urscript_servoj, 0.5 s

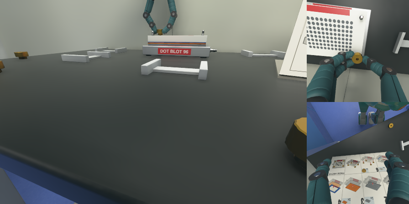R joints 160 80 -73 119 138 -107 -7, 330 -172 257, 0 0 -100, 0 100 0, 126, tips 0 -75 146, 12 74 147, -12 74 147. L joints 133 86 -93 82 -74 91 140, 577 383 75, 1 0 -100, -43 90 0, 17, tips 0 18 145, 12 -17 146, -12 -15 146. Torso joints 287. Base. Head 40 25. Camera 155 59 50, 69 58 -42, 64 -77 0
servoj([2.7913, 1.3972, -1.2678, 2.0756, 2.4044, -1.8740, -0.1253]) # right
rq_move(0) # right
set_thumb([0.000, -0.075, 0.146]) # right
set_index([0.012, 0.074, 0.147]) # right
set_middle([-0.012, 0.074, 0.147]) # right
servoj([2.3239, 1.4951, -1.6221, 1.4394, -1.2924, 1.5970, 2.4399]) # left
rq_move(221) # left
set_thumb([0.000, 0.018, 0.145]) # left
set_index([0.012, -0.017, 0.146]) # left
set_middle([-0.012, -0.015, 0.146]) # left
set_torso([0.287])
set_base([0.000, 0.000, 0.0000])
set_head([0.6980, 0.4369])

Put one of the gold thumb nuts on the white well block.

servoj([2.7898, 1.3978, -1.2683, 2.0767, 2.4035, -1.8730, -0.1259]) # right
servoj([2.2731, 1.4889, -1.5504, 1.4342, -1.3132, 1.6170, 1.2614]) # left
rq_move(252) # left
set_thumb([0.000, 0.008, 0.142]) # left
set_index([0.012, -0.007, 0.143]) # left
set_middle([-0.012, -0.011, 0.145]) # left
set_base([0.000, 0.000, -0.0002])
